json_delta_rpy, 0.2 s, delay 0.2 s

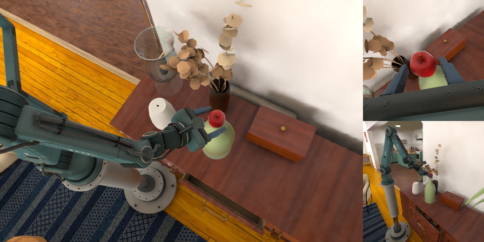R 445 -136 333, 82 6 -56, 2 -100 -8, 65. Camera 319 -332 964, 6 36 -93, 86 -49 -13

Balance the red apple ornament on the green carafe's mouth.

{"arm": {"position": {"x": -27.3, "y": -1.8, "z": 8.9}, "rotation": {"roll": -0.1, "pitch": 1.8, "yaw": 0.0}, "grip": 0.67}}
